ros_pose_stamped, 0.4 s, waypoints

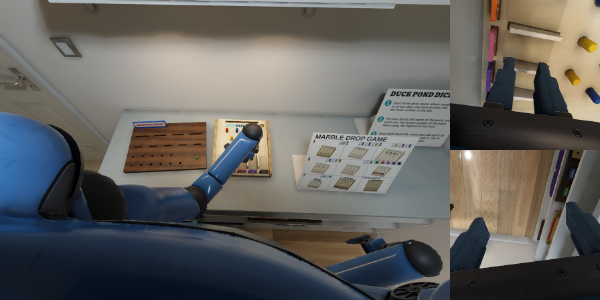R 235 -438 127, 0 0 -100, 82 58 0, 94. L 512 54 99, 6 5 -100, 96 27 7, 26. Base. Camera 94 21 876, 48 15 -87, 30 -95 0
right_pose: {position: {x: 0.2353, y: -0.4375, z: 0.1272}, orientation: {x: -0.460, y: -0.888, z: -0.002, w: 0.000}}
right_gripper: {position: 0.0940}
left_pose: {position: {x: 0.5116, y: 0.0537, z: 0.0994}, orientation: {x: 0.601, y: 0.798, z: 0.039, w: 0.009}}
left_gripper: {position: 0.0258}
base: {forward: 0.0000, left: 0.0000, turn_left: 0.000}

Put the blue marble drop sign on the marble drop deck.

right_pose: {position: {x: 0.2353, y: -0.4378, z: 0.1271}, orientation: {x: -0.460, y: -0.888, z: -0.001, w: 0.000}}
left_pose: {position: {x: 0.5323, y: 0.1992, z: 0.1094}, orientation: {x: 0.587, y: 0.803, z: 0.102, w: 0.013}}
base: {forward: -0.0001, left: -0.0001, turn_left: 0.000}
